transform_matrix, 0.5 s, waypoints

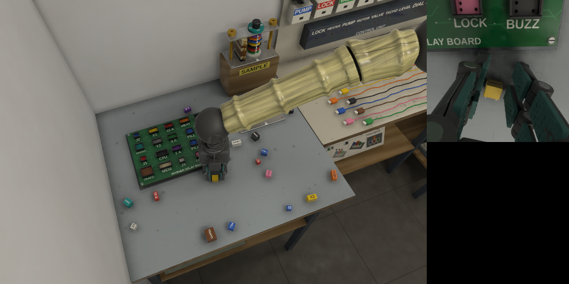R 861 -276 847, -1 -1 -100, -85 -52 1, 28. Base. Camera 646 99 1679, 27 -47 -84, -88 -48 -2
matrix: 0.519 -0.855 -0.008 0.861 -0.855 -0.519 -0.007 -0.276 0.001 0.011 -1.000 0.847; gripper: 0.028
base: 0.000 0.000 0.000

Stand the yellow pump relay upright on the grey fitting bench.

matrix: 0.518 -0.856 -0.006 0.862 -0.856 -0.518 -0.002 -0.277 -0.001 0.006 -1.000 0.842; gripper: 0.014
